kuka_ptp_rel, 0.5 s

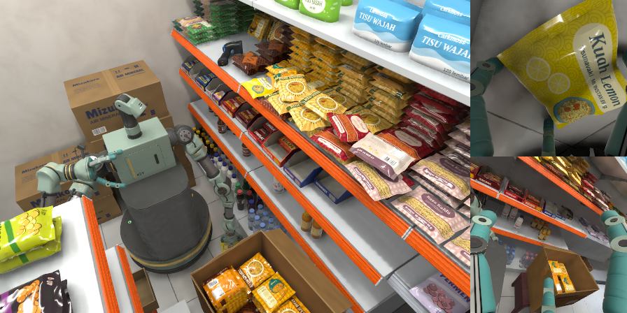R joints 70 41 6 143 -96 86 -85, 282 -113 988, 26 96 -7, 97 -26 3, 142, tips 0 -82 147, 71 41 147, -71 41 147. L joints 28 23 -121 36 -105 17 10, 246 321 13, -2 1 -100, 90 -43 -3, 142, tips 0 100 136, 63 -37 147, -63 -37 146. Torso joints 10. Camera 1256 -80 1764, -67 32 -67, 48 88 -7

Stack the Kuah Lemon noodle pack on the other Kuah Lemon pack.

R: PTP_REL {A1 -0.02, A2 0.01, A3 0.05, A4 0.01, A5 0.03, A6 0.00, A7 0.00}
L: PTP_REL {A1 0.53, A2 0.42, A3 -0.70, A4 1.36, A5 -2.58, A6 0.03, A7 3.17}
L: GRIP(108.0)
L: SET_thumb({thumb_x 0.0, thumb_y -33.1, thumb_z 10.8})
L: SET_index({index_x -12.7, index_y 5.4, index_z -0.9})
L: SET_middle({middle_x 13.2, middle_y 8.0, middle_z -0.1})
